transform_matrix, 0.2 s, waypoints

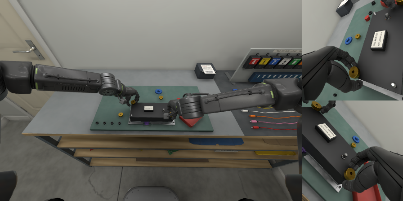R 454 -100 92, 0 0 -100, 99 16 0, 32, tips 13 17 105, 20 62 105, 5 62 106, -9 34 55, -18 32 49. L 530 100 90, -2 2 -100, -75 67 3, 31, tips 12 -18 104, 20 -61 105, 6 -61 105, -8 -34 55, -18 -33 49. Base. Head 0 49. Camera 132 1 561, 66 0 -75, 0 -100 0
right matrix: -0.156 0.988 -0.003 0.454 0.988 0.156 0.004 -0.100 0.004 -0.002 -1.000 0.092; gripper: 0.032; thumb: 0.013 0.017 0.105; index: 0.020 0.062 0.105; middle: 0.005 0.062 0.106; ring: -0.009 0.034 0.055; little: -0.018 0.032 0.049
left matrix: -0.665 -0.746 -0.019 0.530 -0.746 0.665 0.021 0.100 -0.003 0.028 -1.000 0.090; gripper: 0.031; thumb: 0.012 -0.018 0.104; index: 0.020 -0.061 0.105; middle: 0.006 -0.061 0.105; ring: -0.008 -0.034 0.055; little: -0.018 -0.033 0.049
base: 0.000 0.000 0.000
head: 0.001 0.850

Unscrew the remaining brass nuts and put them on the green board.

right matrix: 0.268 0.963 0.006 0.455 0.963 -0.268 0.003 -0.100 0.005 0.005 -1.000 0.093; ring: -0.009 0.034 0.054; little: -0.018 0.033 0.050
left matrix: -0.912 -0.411 -0.005 0.533 -0.411 0.912 0.008 0.099 0.001 0.010 -1.000 0.092; thumb: 0.012 -0.017 0.104; middle: 0.006 -0.060 0.105; ring: -0.008 -0.034 0.056; little: -0.017 -0.032 0.050
head: 0.000 0.850
